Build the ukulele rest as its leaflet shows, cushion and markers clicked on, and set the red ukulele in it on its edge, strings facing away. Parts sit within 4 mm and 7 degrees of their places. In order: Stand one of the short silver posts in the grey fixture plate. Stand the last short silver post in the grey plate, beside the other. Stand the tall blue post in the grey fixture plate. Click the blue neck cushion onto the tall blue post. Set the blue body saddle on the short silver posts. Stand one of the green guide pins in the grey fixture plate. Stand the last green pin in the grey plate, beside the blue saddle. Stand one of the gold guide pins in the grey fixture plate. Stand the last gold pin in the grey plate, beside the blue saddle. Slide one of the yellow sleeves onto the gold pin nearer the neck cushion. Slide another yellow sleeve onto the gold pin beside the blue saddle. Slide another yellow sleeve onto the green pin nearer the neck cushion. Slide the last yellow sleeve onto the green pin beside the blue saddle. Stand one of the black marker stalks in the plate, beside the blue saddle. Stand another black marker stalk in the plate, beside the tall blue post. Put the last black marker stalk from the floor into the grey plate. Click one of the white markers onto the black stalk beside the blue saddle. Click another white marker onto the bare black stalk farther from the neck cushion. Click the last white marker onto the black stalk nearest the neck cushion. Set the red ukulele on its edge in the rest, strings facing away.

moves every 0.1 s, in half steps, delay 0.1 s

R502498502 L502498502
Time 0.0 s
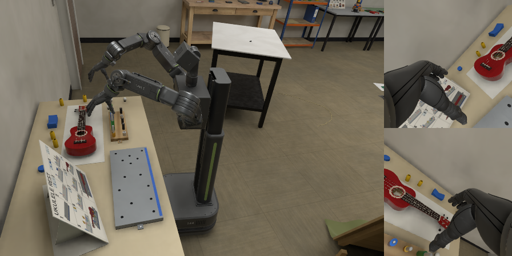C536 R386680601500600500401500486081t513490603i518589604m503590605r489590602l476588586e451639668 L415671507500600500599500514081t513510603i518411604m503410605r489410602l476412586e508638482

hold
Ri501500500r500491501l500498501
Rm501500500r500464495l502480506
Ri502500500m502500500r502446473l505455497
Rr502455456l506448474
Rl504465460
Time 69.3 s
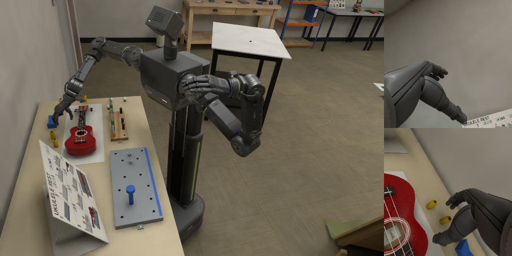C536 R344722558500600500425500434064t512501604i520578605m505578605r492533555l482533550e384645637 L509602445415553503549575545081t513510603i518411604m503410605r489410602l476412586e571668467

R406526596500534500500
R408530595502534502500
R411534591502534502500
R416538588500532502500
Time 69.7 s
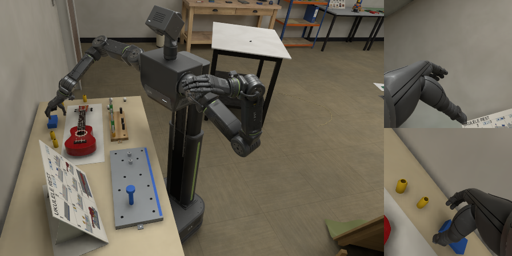C536 R327727575501600500413501451064t512501604i520578605m505578605r492533555l482533550e385644639 L509602445415553503549575545081t513510603i518411604m503410605r489410602l476412586e571668467

R428542577500526502500
R444544560500522502500
R463542539502514502500
R479536522
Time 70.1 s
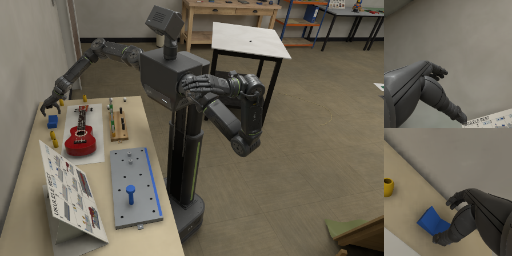C536 R314734589501600500406500466064t512501604i520578605m505578605r492533555l482533550e383648636 L509602445415553503549575545081t513510603i518411604m503410605r489410602l476412586e571668467

R492522510502504500500
hold
hold
hold
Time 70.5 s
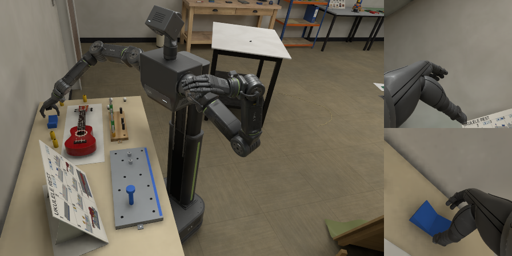C536 R311739592500600500405501470064t512501604i520578605m505578605r492533555l482533550e382650634 L509602445416553503549575545081t513510603i518411604m503410605r489410602l476412586e571668467

hold
hold
hold
R502500498
hold
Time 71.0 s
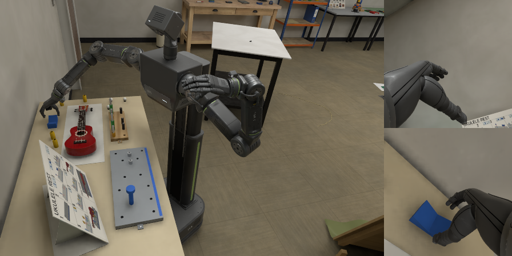C536 R311739592500600500405500470064t512501604i520578605m505578605r492533555l482533550e382651634 L509602445415553503549575545081t513510603i518411604m503410605r489410602l476412586e571668467

hold
hold
R504514499
R504532499498498502500
R504546499
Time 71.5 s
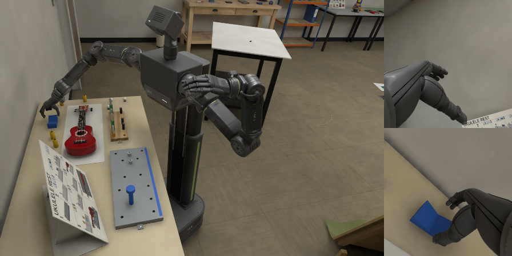C536 R311740591500600500405500470064t512501604i520578605m505578605r492533555l482533550e382651633 L509602445415553503549575545081t513510603i518411604m503410605r489410602l476412586e571668467

R504552501
R502544500
R502532502
R502518502
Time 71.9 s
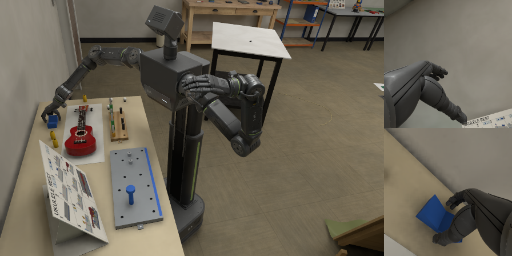C536 R311749591500600499405500469064t512501604i520578605m505578605r492533555l482533550e381656630 L509602445416553503549575545081t513510603i518411604m503410605r489410602l476412586e571668467

hold
hold
hold
Rt500504500i500497500m500497500
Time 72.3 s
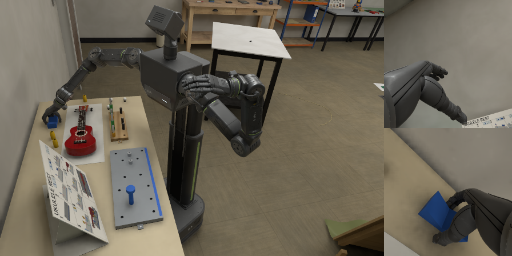C536 R311751591500600499405500469064t512501604i520578605m505578605r492533555l482533550e380657629 L509602445415553503549575545081t513510603i518411604m503410605r489410602l476412586e571668467

Rt500506500i500495500m500495500
Rt500506500i500495500m500495500
Rt500506500i500495500m500495500
Rt500505500i500495500m500495500
Rt500505500i500495500m500495500
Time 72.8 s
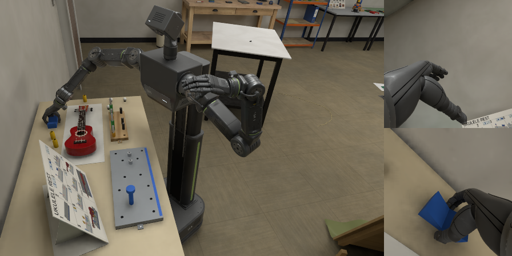C536 R311751591500600499405500469053t512507604i520572605m505572605r492533555l482533550e380657629 L509602445415553503549575545081t513510603i518411604m503410605r489410602l476412586e571668467

Rt500505500i500495500m501500500
R502498500t500504500i500498500m500501500
Rt501505500i500497500m500497499
Rt501516497i500492499m499490498r500501498l500500498
Rt502527494i499486498m499485497r500500497
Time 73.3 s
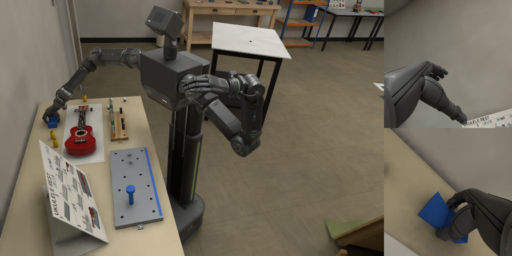C536 R311751591500600499405500469046t512511604i520569605m505570605r492533555l482533550e380657629 L509602445415553503549575545081t513510603i518411604m503410605r489410602l476412586e571668467

Rt503529493i499484498m500486497l501500498
R502494500t503530492i499483497m500484496r500500498l501500498
R503476497500498500500r500500498
R506456489500494500500r500500498l500500498
R517440467500482500500r500500498l500500498
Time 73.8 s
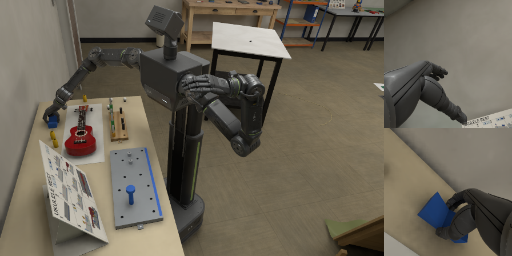C536 R311750591500600500405500469041t513513604i520567605m506567605r492533552l483533547e380657629 L509602445416553503549575545081t513510603i518411604m503410605r489410602l476412586e571668467

R530434445500468500500
R540440427500458500500t503531491r500501498l500501498
R544450419500454500500
R546460420500452500500
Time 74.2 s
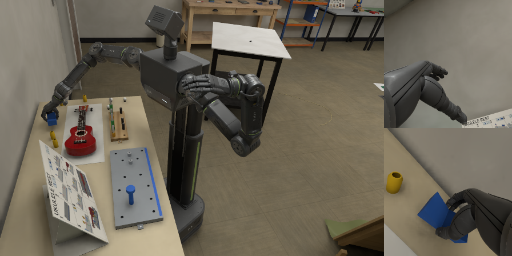C536 R315740583500600500411500455041t513513605i520566605m506567605r492533550l482533545e381651633 L509602445415553503549575545081t513510603i518411604m503410605r489410602l476412586e571668467

R548468420500452500500
R551472425500452500500r500501499l500501499
R553474425498452500500
R554476428498452498500
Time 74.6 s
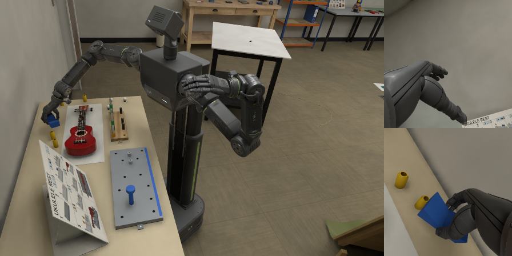C536 R323734569499600500427500431041t513513605i520566605m506567605r492534548l482534544e381650633 L509602445416553503549575545081t513510603i518411604m503410605r489410602l476412586e571668467

R554478430498452498500
R555478432500452500500r499501499
R555480436500452500500
R558482439500454500500
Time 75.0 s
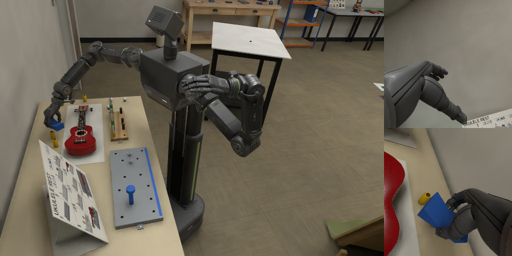C536 R332730556500600500450500413041t513513605i520566605m506567605r492535548l482535543e380650631 L509602445415553503549575545081t513510603i518411604m503410605r489410602l476412586e571668467

R558484441498454500500
R559484443498454500500
R561484445498452498500e487504475
R562484450500452500500
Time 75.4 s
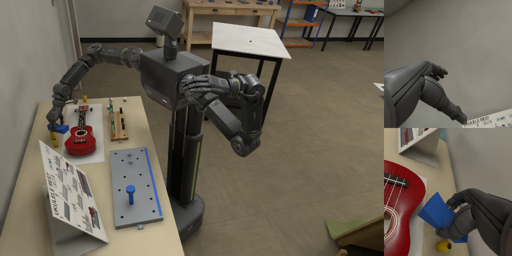C536 R342727546499600500477500403041t513513605i520566605m506567605r491536547l482535543e378652628 L509602445415553503549575545081t513510603i518411604m503410605r489410602l476412586e571668467

R564486450500452500500
R565488455500454500500
R565488455500454498500
R566488459500454498500
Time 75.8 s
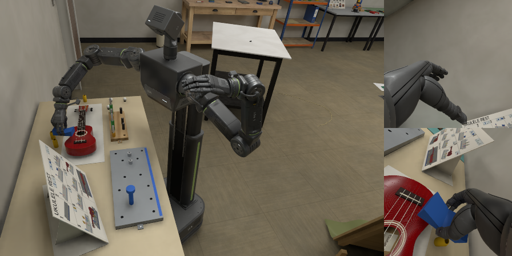C536 R353725536499600500506500400041t513513605i520566605m506567605r491536547l482535543e376653623 L509602445415553503549575545081t513510603i518411604m503410605r489410602l476412586e571668467

R568488459500452500500
R569490464500454500500
R571490466500454500500
R572492468500454498500
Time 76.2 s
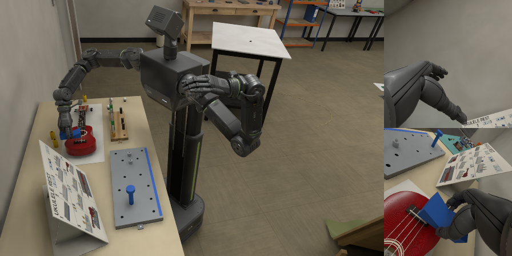C536 R365723529499600500534500406041t513513605i520566605m506567605r491536547l482535543e374655618 L509602444415553503549575545081t513510603i518411604m503410605r489410602l476412586e571668467

R572492470500452498500
R574492471500452500500e489508457
R575492473500452500500
R578492478500454500500
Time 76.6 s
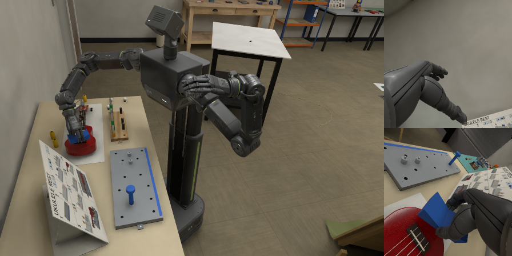C536 R378722523500600500560500420041t513513605i520566605m506567605r491536547l482535543e373658611 L509602444415553503549575545081t513510603i518411604m503410605r489410602l476412586e571668467

R578494480500454500500
R579494482500454500500
R579496484500454498500
R583496487500454498500
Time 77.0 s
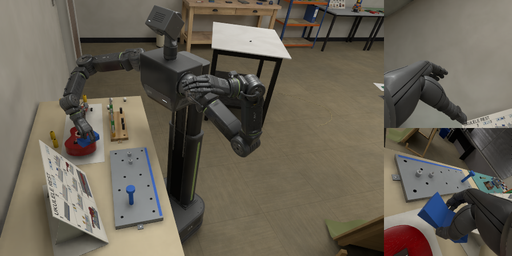C536 R392721519499600500580501440041t513513605i520566605m506567605r491536547l482535543e371660603 L510602444415553503549575545081t513510603i518411604m503410605r489410602l476412586e571668467

R584496489500454498500
R584498491500454500500
R585498494500452500500e501510439
R587500496500452500500e503510437
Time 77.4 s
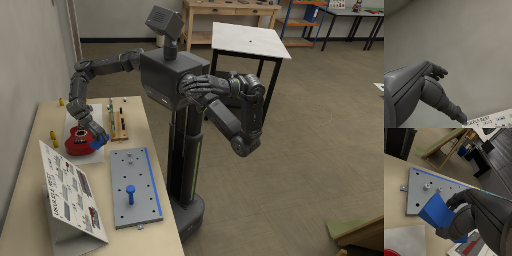C536 R406721517500600500594500465041t513513605i520566605m506567605r491536547l482535543e371663594 L510602444415553503549575545081t513510603i518411604m503410605r489410602l476412586e571668467

R588500498500452500500e506512436
R590502501500454498500e510516435
R589504503500454498500
R589506505500456500500
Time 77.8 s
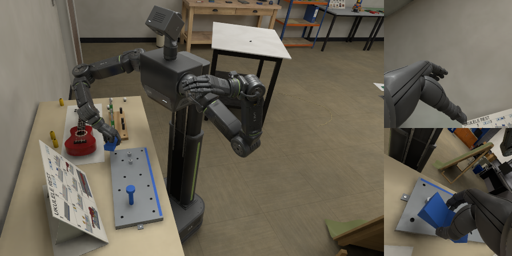C536 R422721516499600500600501494041t513513605i520566605m506567605r491536547l482535543e372665582 L510602444415553503549575545081t513510603i518411604m503410605r489410602l476412586e571668467

R585508506498458500500e519508430
R574512508498464500500e516496434
R560520509500470498500i498484497m499486497
R539536508500482498500
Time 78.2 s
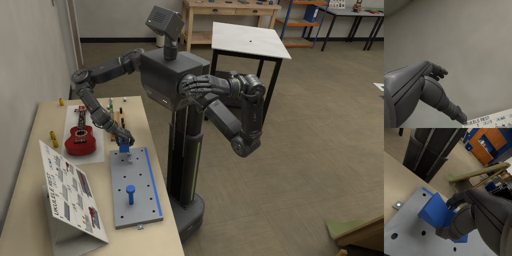C536 R437723517499600500598501520041t513513605i520566605m506567605r491536547l482535543e375667570 L510602444415553503549575545081t513510603i518411604m503410605r489410602l476412586e571668467

R520548504500490500500
R507550504
R500542502
R499526504
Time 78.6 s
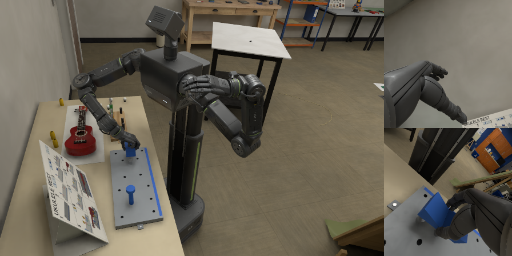C536 R442731517500600500596500528041t513513605i520567605m505567605r491536547l482535543e378670566 L510602444415553503549575545081t513510603i518411604m503410605r489410602l476412586e571668467

hold
hold
hold
hold
hold
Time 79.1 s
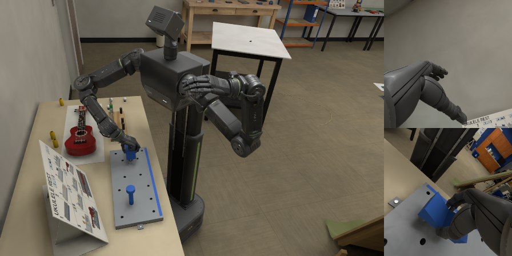C536 R442734517499600500596501528041t513513605i520567605m505567605r491536547l482535543e379672566 L510602444415553503549575545081t513510603i518411604m503410605r489410602l476412586e571668467

hold
R499498504
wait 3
R499500504
R498504502498500500500
R498508502496500499500
R498510502
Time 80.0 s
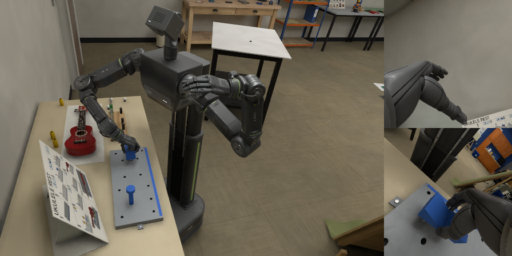C536 R441735517500600499596501528041t513513605i520567605m505567605r491536547l482535543e379672566 L510602444415553503549575545081t513510603i518411604m503410605r489410602l476412586e571668467

R497510503496500499500
R497510503
R500510502
R500510502
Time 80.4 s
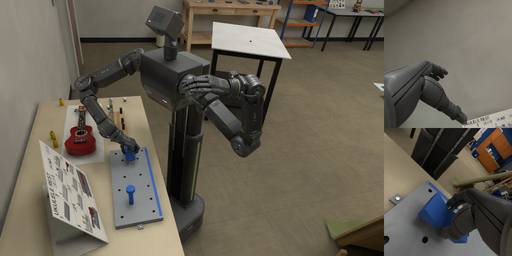C536 R441737517500600498596501528041t513513605i520567605m505567605r491536547l482535543e379673567 L510602444415553503549575545081t513510603i518411604m503410605r489410602l476412586e571668467

R500510502
R500510502
R502510502
R502510502
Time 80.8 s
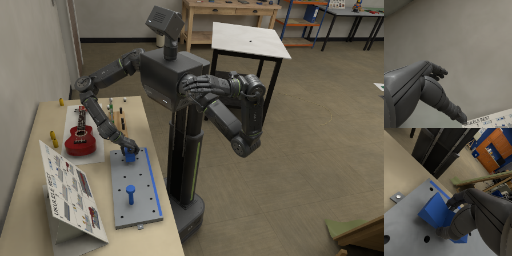C536 R441739517500600498596501528041t513513605i520567605m505567605r491536547l482535543e380674567 L510602444415553503549575545081t513510603i518411604m503410605r489410602l476412586e571668467

R501508504
hold
R499502504
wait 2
Rt501516497i499492499m500493499
R500498502t500499500i500499500m500499500
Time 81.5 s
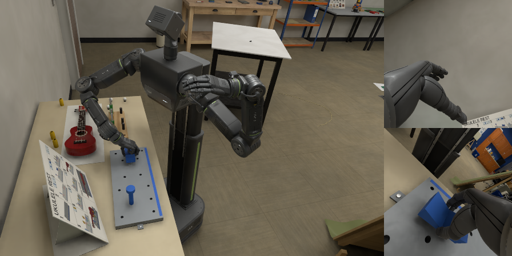C536 R441740517500600497596501528041t512513605i520567605m505567605r491536547l482535543e380675567 L510602444415553503549575545081t513510603i518411604m503410605r489410602l476412586e571668467

Ri500501500m500501500
R500496502t500499500i500502500m500502500
Rt500499500i500502500m500502500
R499492504t500499500i500502500m500502500
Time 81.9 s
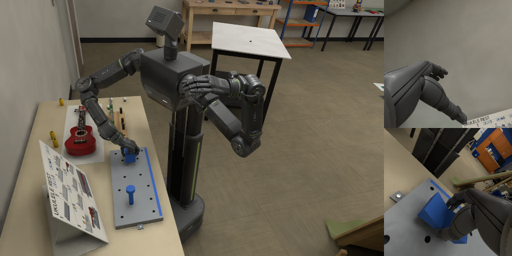C536 R441740517500600498596501528046t512510605i520569605m505569605r491536547l482535543e380675567 L510602444415553503549575545081t513510603i518411604m503410605r489410602l476412586e571668467

R499472504t500491500i500508500m500508500r500500502l500500501e493482496
R499448504i500508500m500508500r500499503l500498505e486470499
R492418507500504500500t500494500i500505500m500505500r500498506l500499504e478456508
R481396514500508498500i500501500l500499502e470448524
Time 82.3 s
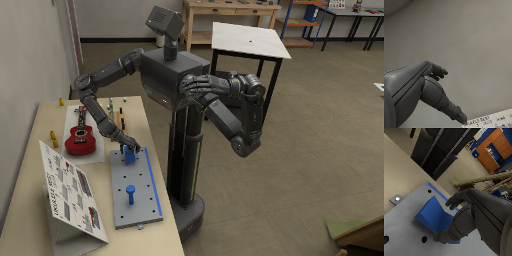C536 R441734517500600497596501528061t512503605i520576605m505576606r491535549l482534546e379672567 L510602444415553503549575545081t513510603i518411604m503410605r489410602l476412586e571668467

R455392527502520498500i500499500m500499500r500500503l501499502
R430402540502532498500t500501500r500500502l501499502
R411422551502540500500
R402440557502544500500r500500502
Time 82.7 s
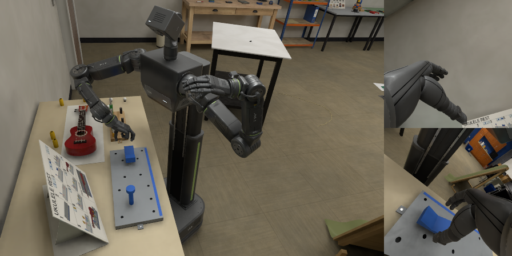C536 R432716522500600498599500515061t512502605i520576605m505576606r491534554l482532548e372662576 L510602444415553503549575545081t513510603i518411604m503410605r489410602l476412586e571668467

R399458560502546498500l500500501
R399468560502548498500
R400478558502548498500e511460621
R404484555504546501500
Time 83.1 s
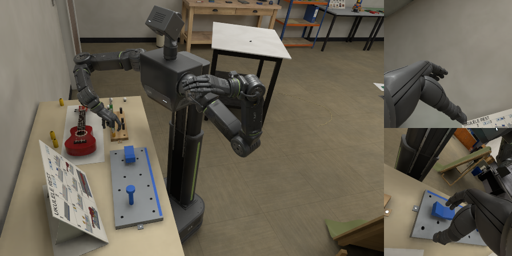C536 R415708531500600498599500487060t512503605i520576605m505576606r491534555l482532549e370655600 L510602444415553503549575545081t513510603i518411604m503410605r489410602l476412586e571668467

R414490549502540500500
R428496542502534500500
R446498531502524500500
R462500523502516500500
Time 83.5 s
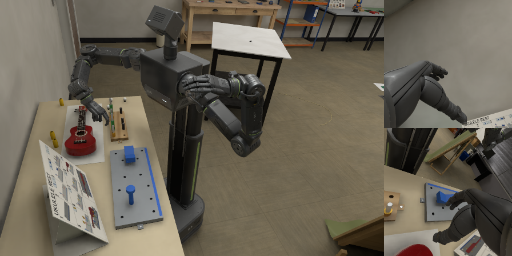C536 R400707539500600499593499463060t512503605i520576605m505576606r491534555l482532550e373650617 L510602445415553503549575545081t513510603i518411604m503410605r489410602l476412586e571668467

R479500514
R491500506500504500500
hold
R502498502
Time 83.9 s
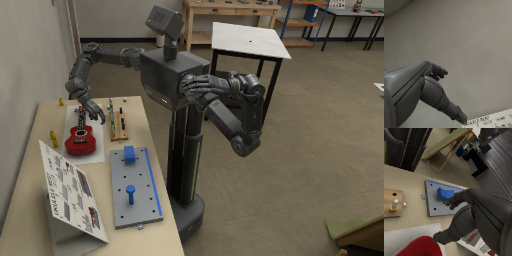C536 R396707541500600500591500458060t512503605i520576605m505576606r491534555l482532550e374648621 L509602444415553503549575545081t513510603i518411604m503410605r489410602l476412586e571668467

hold
B499500500
B492497500
B479491500
B465485500
